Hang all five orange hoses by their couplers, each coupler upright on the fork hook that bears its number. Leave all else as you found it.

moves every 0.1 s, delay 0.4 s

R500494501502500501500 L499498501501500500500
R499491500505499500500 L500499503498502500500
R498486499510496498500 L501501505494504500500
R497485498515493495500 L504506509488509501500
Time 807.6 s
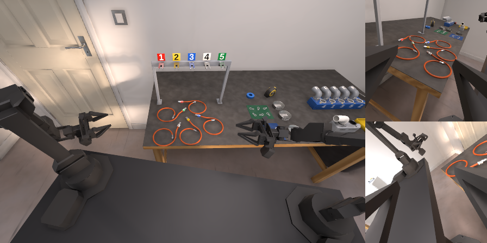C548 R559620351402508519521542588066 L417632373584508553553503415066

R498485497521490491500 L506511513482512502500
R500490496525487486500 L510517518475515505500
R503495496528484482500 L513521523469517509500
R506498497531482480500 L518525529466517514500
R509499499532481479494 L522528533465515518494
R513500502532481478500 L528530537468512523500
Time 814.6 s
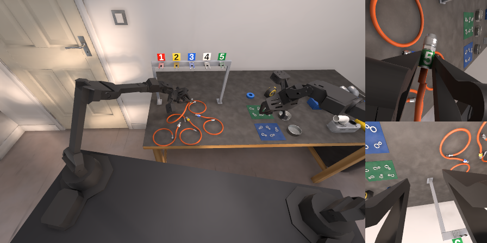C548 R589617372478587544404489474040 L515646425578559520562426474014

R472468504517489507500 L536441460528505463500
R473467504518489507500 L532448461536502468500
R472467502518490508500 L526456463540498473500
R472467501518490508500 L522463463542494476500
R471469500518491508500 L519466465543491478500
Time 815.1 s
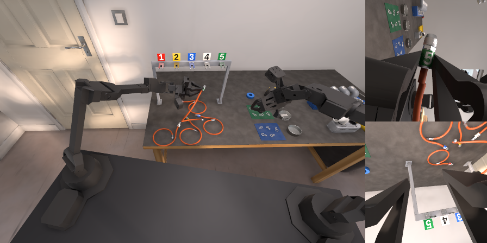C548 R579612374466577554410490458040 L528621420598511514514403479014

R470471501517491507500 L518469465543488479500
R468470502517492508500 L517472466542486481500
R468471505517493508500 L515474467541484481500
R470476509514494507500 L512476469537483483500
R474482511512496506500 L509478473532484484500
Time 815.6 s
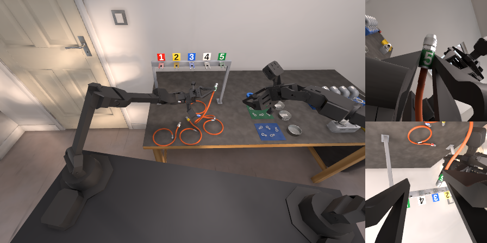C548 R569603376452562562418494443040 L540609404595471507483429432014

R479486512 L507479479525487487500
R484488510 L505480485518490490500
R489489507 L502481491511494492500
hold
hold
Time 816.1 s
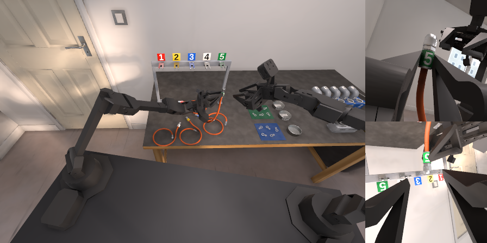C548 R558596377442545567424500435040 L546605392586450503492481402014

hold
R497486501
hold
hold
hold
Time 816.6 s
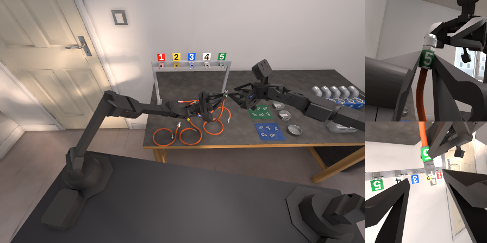C548 R554597380440542568425501434040 L548604387582443502502500400014

hold
hold
hold
hold
hold
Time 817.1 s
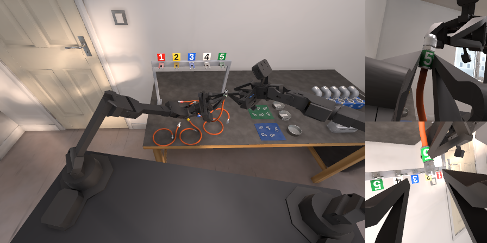C548 R553597380440542568425501434040 L548604387582443502502500400014

hold
hold
hold
hold
hold
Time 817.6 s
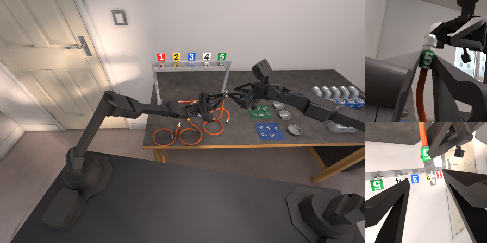C548 R553597380440542568425501434040 L548604387582443502502500400014

R492489504502500503497
R487492506502500504494
R484494509501500505500
R483494509502499505497
R485492509
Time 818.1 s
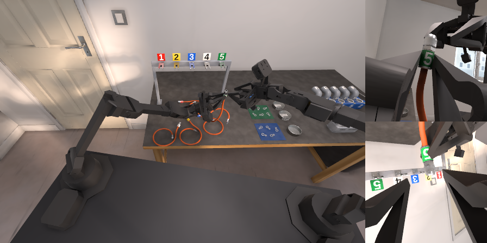C548 R553597380440542568425501434040 L548604387582443502502500400014

R487491508
R490489506503500502500
R492489505
hold
hold
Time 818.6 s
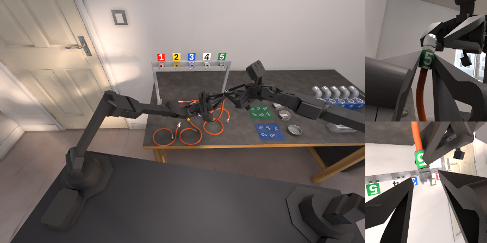C548 R549599383439541568425498434031 L548604387582443502502500400014

hold
R496486501503499502496
hold
hold
hold
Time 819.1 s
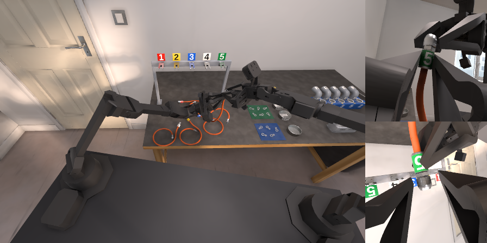C548 R548600384440542568425498434031 L548604387582443502502500400014

hold
R497487501502500502473
hold
hold
hold
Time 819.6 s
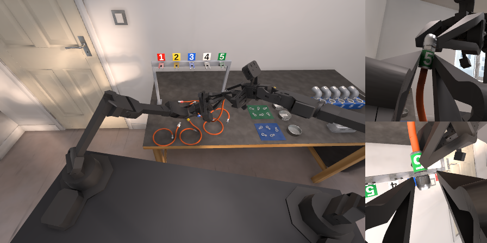C548 R547600384439541568425498434027 L548604387582443502502500400014

hold
hold
hold
hold
hold
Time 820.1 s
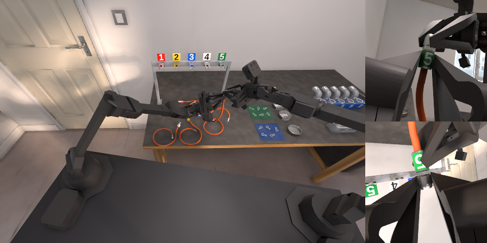C548 R548600385440541568425499434013 L548604387582443502502500400014

L499484498502500496516
hold
hold
hold
hold
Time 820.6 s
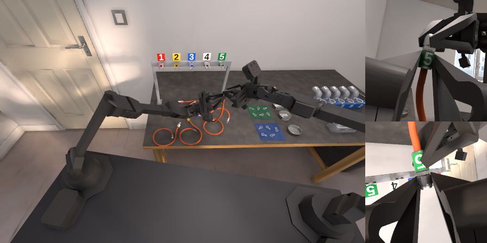C548 R547600385440541568425499434013 L548604387582443502502500400014

L490490500503499497500
R498486500 L480497501
R503486497503500502500 L466507499502502500500
R508485496 L455509497502506503500
R510483503503502501500 L452502490503514510500
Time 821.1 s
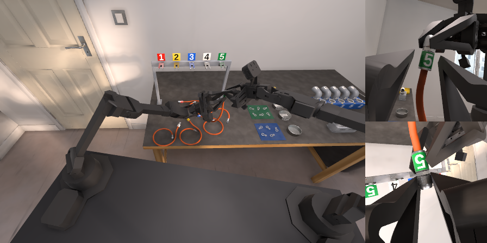C548 R547600385440542568425498434013 L548604387582443502502500400030

R511479512502505501500 L455494481504521517500
R510476522502507501500 L460491475505525525500
R507473529503507500500 L463491472506525530503
R506476532503507500500 L462495475508521535500
R506477532503507500500 L459499481510516538500
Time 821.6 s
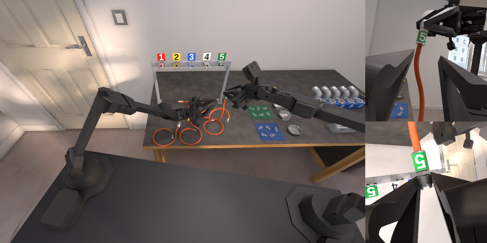C548 R548601384440542568425499434013 L538613386586449496495500400030

R506477532503507500500 L453503488511510540500
R506476532503508500500 L448505496513504540503
R506476532504508501500 L441504504514497540500
R506475532504509501500 L437502511515492540500
R506476533504509502500 L433500517516486538500
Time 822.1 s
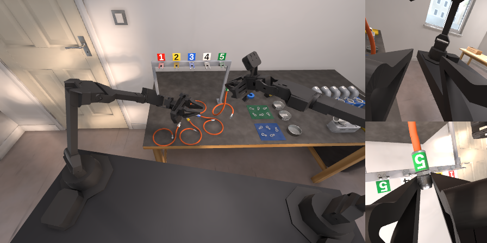C548 R551597394447544573419499442013 L522617376593495464464491407033

R506477534504509502500 L431498521517481536503
R507477534504508502500 L429496525517476533500
R508477533505508502500 L427494527517473530500
R509476533504507502500 L425492527517469527500
R508476532504506502500 L424490525517467523500
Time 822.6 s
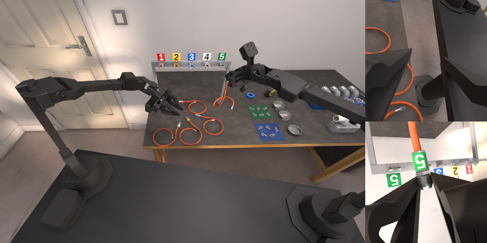C548 R552594405455544578413500450013 L502622377583547469474484405036

R506477530504505502500 L429488522517468518500
R504479526 L437487519516472514500
R502480520 L450488515514477509500
R502481515 L463489511511483505500
L477491507508490502500
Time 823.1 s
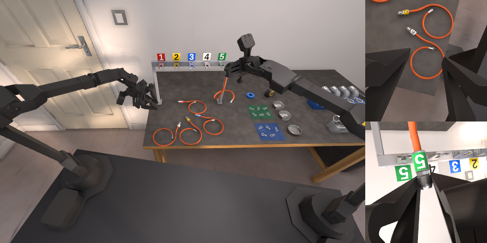C548 R554591417463543582409500459013 L474623386558581508516498401039

hold
R503482503504500501500
hold
hold
hold
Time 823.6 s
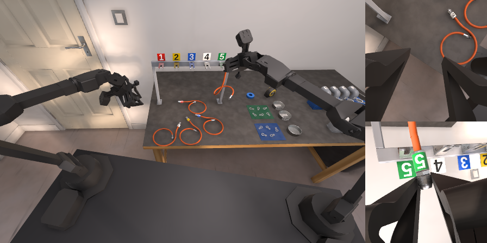C548 R554590425465543583408500461013 L455621391539585536544517412039

R502483501
hold
hold
R503484505
R503486510504500502500
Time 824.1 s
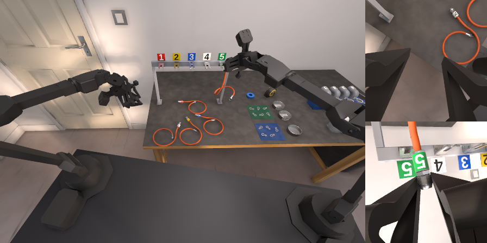C548 R554590425465543583408500461013 L454621391539585536544518412039

R504488515
R505488517503500502500
R505486516
R504484512
hold
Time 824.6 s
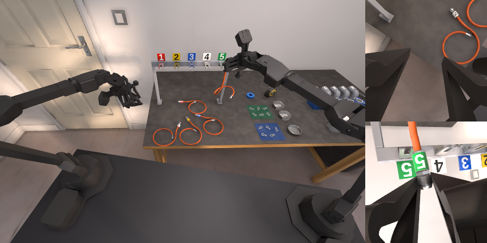C548 R554590426465543583408500461013 L454621391539585536544518412039

R502482504
hold
hold
hold
R503482504
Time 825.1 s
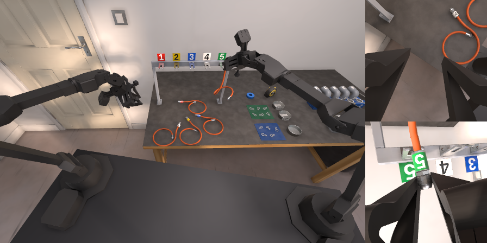C548 R555592431464543583408500461013 L454621391539585536544518412039

R503482508
R504482513
R504482516
R504483521
R503483523
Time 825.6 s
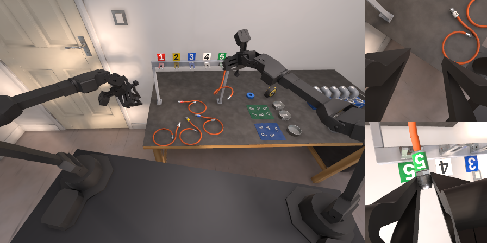C548 R555592431464543583408500460013 L454621391539585536544518412039

R503486522
R503490519
R503495513
R504498508503501501500
R504494505
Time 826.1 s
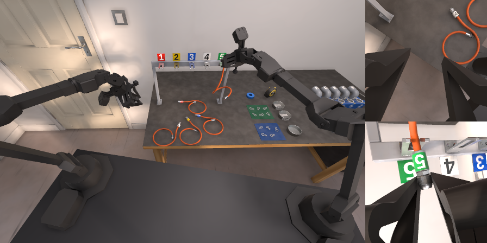C548 R554592437464543583408500460013 L454621391539585536544518412039

R504492503
hold
hold
hold
hold
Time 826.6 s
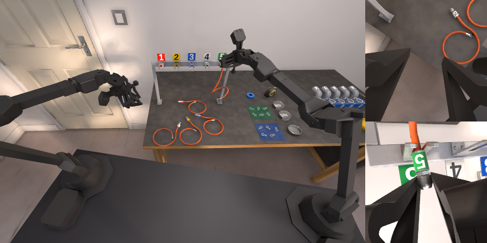C548 R554595442464542583408500461013 L454621391539585536544518412039

hold
hold
R504492501501501501526
hold
hold
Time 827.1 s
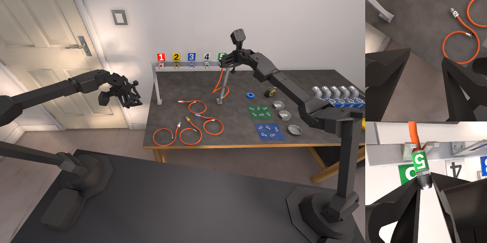C548 R554595442464542583408500461013 L454621391539585536544518412039

hold
hold
hold
hold
hold
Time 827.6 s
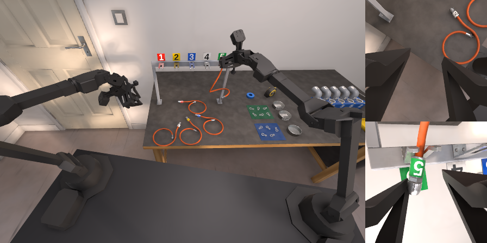C548 R554595442465543583408500461039 L454621391539585536544518412039

hold
hold
hold
hold
hold
